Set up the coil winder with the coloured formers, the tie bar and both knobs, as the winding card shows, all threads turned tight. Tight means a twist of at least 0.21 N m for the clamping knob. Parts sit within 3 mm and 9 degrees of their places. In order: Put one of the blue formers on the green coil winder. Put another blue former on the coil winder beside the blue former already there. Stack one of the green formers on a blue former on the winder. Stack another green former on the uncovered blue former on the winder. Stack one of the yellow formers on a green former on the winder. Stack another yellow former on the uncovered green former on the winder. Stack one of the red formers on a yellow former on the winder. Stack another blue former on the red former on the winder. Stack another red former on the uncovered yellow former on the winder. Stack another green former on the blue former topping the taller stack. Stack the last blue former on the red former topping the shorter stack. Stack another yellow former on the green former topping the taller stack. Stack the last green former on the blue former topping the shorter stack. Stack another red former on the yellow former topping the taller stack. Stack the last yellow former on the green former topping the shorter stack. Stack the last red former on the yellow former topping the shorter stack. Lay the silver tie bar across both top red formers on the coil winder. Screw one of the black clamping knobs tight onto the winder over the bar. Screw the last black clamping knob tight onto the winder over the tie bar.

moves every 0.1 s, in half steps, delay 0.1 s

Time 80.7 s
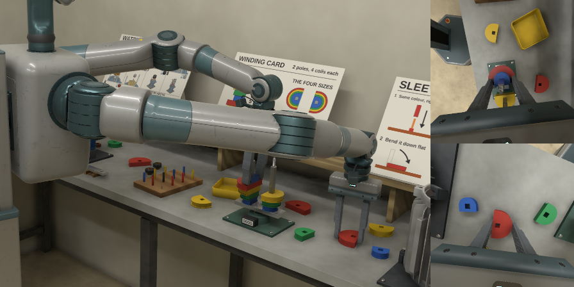C517 R599676619500600500412500547053e544586558 L534647648493600505562500579055e468563690

R494472501500496500500 L496462500
R489452503500486500500 L496428500
R481434505500474500500 L494394501
R472426506500458500500 L484376518500496500500
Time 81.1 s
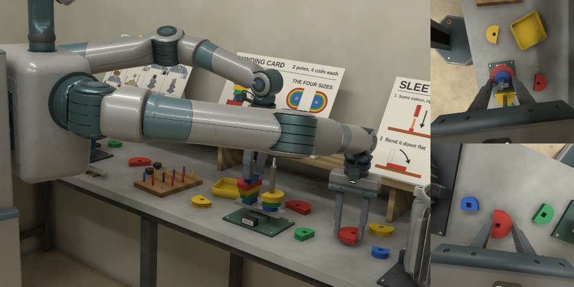C517 R599672620500600500410500544053e544585557 L534641648493600505562500579055e467560689

R463424510500444500500 L464380543498490499500e467428546
R457426513500430500500 L438408577499482497511e450432589
R450426516500422500500 L417446608498474496500e431442627
R447426517500416500500 L402478628496470495500e416458648
